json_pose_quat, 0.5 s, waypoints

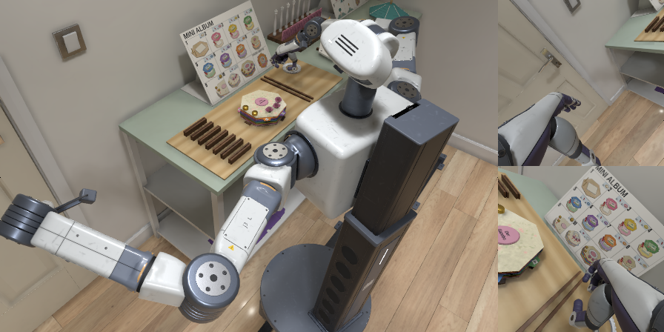R 642 -291 88, 0 1 -100, 82 58 0, 21, tips 17 22 106, 17 72 107, 7 44 74, -10 40 66, -22 39 60. L 229 703 223, 0 0 -100, -100 0 0, 96, tips 15 12 123, 21 -106 124, 4 -106 125, -13 -107 122, -28 -104 102. Base. Camera -375 632 925, 56 -41 -72, -58 -81 1
{"right": {"position": [0.642, -0.291, 0.088], "rotation": [0.003, -0.459, -0.888, -0.003], "gripper": 0.021, "thumb": [0.017, 0.022, 0.106], "index": [0.017, 0.072, 0.107], "middle": [0.007, 0.044, 0.074], "ring": [-0.010, 0.040, 0.066], "little": [-0.022, 0.039, 0.060]}, "left": {"position": [0.229, 0.703, 0.223], "rotation": [0.000, -0.707, 0.707, 0.000], "gripper": 0.096, "thumb": [0.015, 0.012, 0.123], "index": [0.021, -0.106, 0.124], "middle": [0.004, -0.106, 0.125], "ring": [-0.013, -0.107, 0.122], "little": [-0.028, -0.104, 0.102]}, "base": [0.000, 0.000, 0.000]}

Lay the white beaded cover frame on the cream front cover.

{"right": {"position": [0.757, -0.409, 0.048], "rotation": [-0.001, -0.611, -0.792, -0.001], "index": [0.016, 0.072, 0.107]}}
